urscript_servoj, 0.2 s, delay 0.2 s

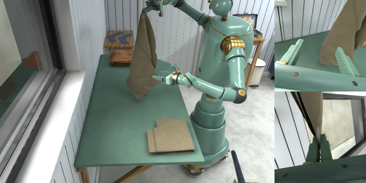R joints 124 28 -91 91 -114 41 31, 581 16 661, 71 66 -25, -68 73 0, 4. L joints 7 55 3 112 116 -45 -31, 505 304 352, 71 -67 -19, -69 -73 0, 71. Torso joints 415. Base. Camera 680 1527 1039, -3 -83 -55, -100 3 0
servoj([2.1698, 0.4945, -1.5944, 1.5925, -1.9851, 0.7093, 0.5341]) # right
rq_move(246) # right
servoj([0.1135, 0.9680, 0.0598, 1.9494, 2.0171, -0.7897, -0.5496]) # left
rq_move(91) # left
set_torso([0.415])
set_base([0.000, 0.000, 0.0000])

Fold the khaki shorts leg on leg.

servoj([2.2046, 0.4756, -1.6174, 1.5963, -2.0990, 0.7706, 0.6498]) # right
rq_move(241) # right
servoj([0.0975, 0.9886, 0.0000, 2.0699, 1.8191, -0.6730, -0.3973]) # left
set_base([0.000, 0.000, 0.0001])
